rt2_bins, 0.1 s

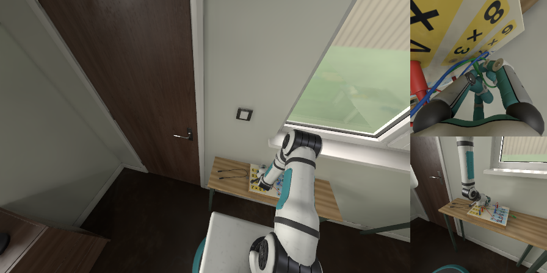R 624 -106 67, 74 -21 -64, 62 -18 77, 35, tips 0 28 100, 12 -3 143, 14 20 146, -14 20 147, -10 -2 142. Base. Camera 20 207 1016, 65 17 -74, 25 -97 0

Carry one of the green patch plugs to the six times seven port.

0 128 128 129 128 128 128 199 128 128 128 128 128 128 128 128 128 128 128 128 128 128 128 128 128 128
